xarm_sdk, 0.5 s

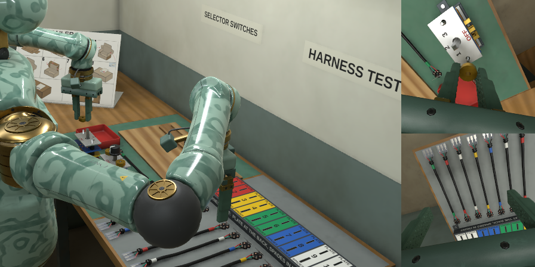R 381 -321 234, 0 0 -100, 0 100 0, 110. L 334 342 160, 0 0 -100, -74 67 0, 25. Base. Camera -77 -1044 764, 47 78 -41, 87 -49 6
right.set_servo_cartesian([380.6, -321.2, 233.6, 179.8, 0.0, 179.7])
right.set_gripper_position(850)
left.set_servo_cartesian([334.4, 342.5, 159.7, 179.8, -0.2, -132.3])
left.set_gripper_position(192)
base.move(0.0, 0.0, 0.0)

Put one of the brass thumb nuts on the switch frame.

right.set_servo_cartesian([380.5, -321.4, 233.6, 179.8, 0.0, 179.7])
left.set_servo_cartesian([335.4, 342.4, 131.0, 179.9, -0.2, -132.3])
left.set_gripper_position(139)
base.move(-0.1, -0.1, 0.0)
